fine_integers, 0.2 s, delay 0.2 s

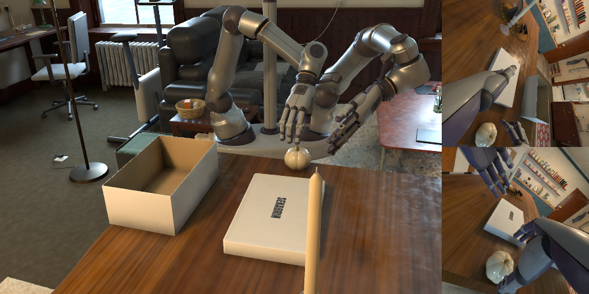R 476 28 110, 12 -7 -99, 86 -50 14, 100, tips 16 -7 137, 28 109 138, 5 109 138, -17 110 134. L 586 65 230, -37 -92 -13, -79 24 56, 33, tips 61 -114 82, 33 -159 106, 5 -170 111, -22 -161 105. Camera 1652 -206 658, -90 -1 -44, 2 100 -6
47633,2780,10997,26122,15020,1066,9959,1640,-688,13659,2781,10896,13830,550,10945,13780,-1709,10996,13404,58552,6495,22995,13450,-10696,4387,3340,6134,-11436,8174,3347,-15879,10565,550,-16972,11115,-2236,-16140,10504

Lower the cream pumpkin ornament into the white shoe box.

47712,2675,9535,26143,15048,1037,9932,1648,-608,13663,2795,10894,13833,550,10978,13778,-1709,10946,13399,58557,6486,22991,13451,-10692,4391,3347,6139,-11436,8176,3374,-15844,10585,550,-16993,11093,-2211,-16119,10557
